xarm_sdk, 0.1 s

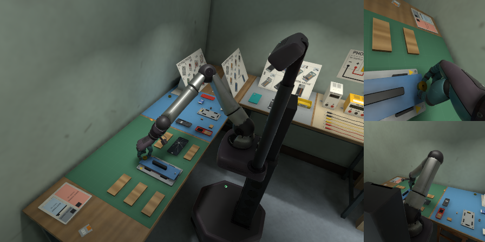R 515 290 46, 0 -1 -100, 71 71 -1, 9, tips 14 30 124, 16 64 125, 7 43 65, -10 41 58, -21 40 53. Base. Camera 15 1042 1012, 29 -73 -62, -91 -40 5
arm.set_servo_cartesian([514.9, 289.9, 46.4, -179.5, 0.2, 135.0])
arm.set_gripper_position(83)
arm.move_thumb(14.2, 29.6, 124.2)
arm.move_index(16.1, 64.3, 124.8)
arm.move_middle(6.7, 43.5, 64.5)
arm.move_ring(-9.5, 40.6, 57.9)
arm.move_little(-21.4, 40.3, 52.6)
base.move(0.0, 0.0, 0.0)

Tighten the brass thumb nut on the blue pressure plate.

arm.set_servo_cartesian([514.9, 291.0, 48.1, -179.8, 0.6, 117.2])
arm.set_gripper_position(0)
arm.move_thumb(17.0, 46.5, 119.2)
arm.move_index(18.1, 48.6, 119.5)
arm.move_middle(6.7, 44.5, 62.7)
arm.move_ring(-10.5, 41.6, 56.0)
arm.move_little(-21.1, 40.3, 52.3)
base.move(-0.1, 0.1, 0.0)
